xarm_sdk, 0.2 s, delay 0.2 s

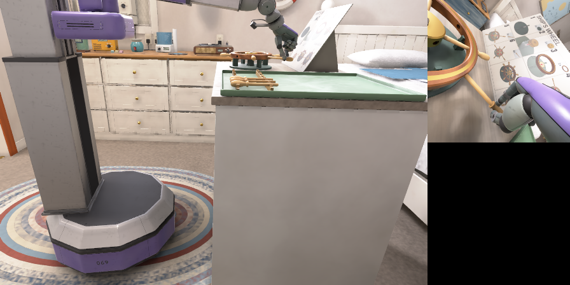R 800 -57 922, 15 -23 -96, 83 55 0, 0, tips 16 38 121, 16 63 122, 7 33 70, -8 29 65, -17 31 58. Base. Camera 340 -1189 1020, 13 91 -39, 99 -13 2
arm.set_servo_cartesian([799.8, -57.5, 922.4, 179.8, 15.9, 123.5])
arm.set_gripper_position(0)
arm.move_thumb(15.9, 38.3, 121.5)
arm.move_index(16.4, 63.1, 122.4)
arm.move_middle(6.6, 32.6, 69.7)
arm.move_ring(-7.8, 28.6, 64.9)
arm.move_little(-16.8, 30.8, 57.9)
base.move(0.0, 0.0, 0.0)

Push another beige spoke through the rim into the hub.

arm.set_servo_cartesian([778.6, -26.4, 922.3, 179.9, 15.9, 123.5])
arm.set_gripper_position(5)
arm.move_thumb(18.1, 51.4, 116.4)
arm.move_index(17.7, 49.7, 119.3)
arm.move_middle(6.6, 32.7, 69.6)
arm.move_ring(-8.6, 29.1, 63.1)
arm.move_little(-15.8, 31.0, 60.2)
